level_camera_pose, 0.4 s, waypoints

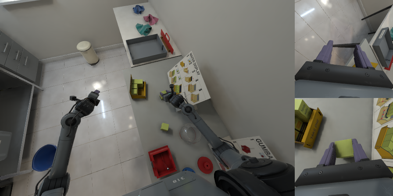R 141 740 370, -25 71 66, 93 0 36, 45. L -370 635 297, -22 71 68, 53 -50 69, 58. Base. Camera 1616, 0 92 40, 100 0 0
R535685343475571566593500536045 L408659324478571568553450569058 B500500500

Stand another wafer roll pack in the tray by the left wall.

R524676344478571567596503528035
